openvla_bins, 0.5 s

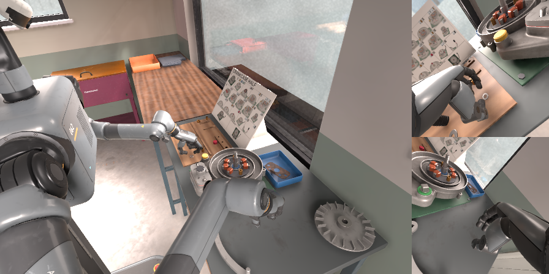R 162 231 640, 7 83 56, 70 -44 56, 30, tips 17 24 124, 26 70 125, 6 70 125, -13 40 67. L -73 78 1071, 7 82 57, -97 18 -15, 14, tips 17 -26 108, 26 -67 109, 6 -44 74, -13 -40 66. Base. Camera 702, -8 -81 -58

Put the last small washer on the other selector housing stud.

128 128 128 128 128 128 79 128 128 128 128 128 128 128 128 128 128 128 128 129 133 133 129 129 126 36 128 128 128 128 128 128 128 128 128 128 128 128 128 128 128
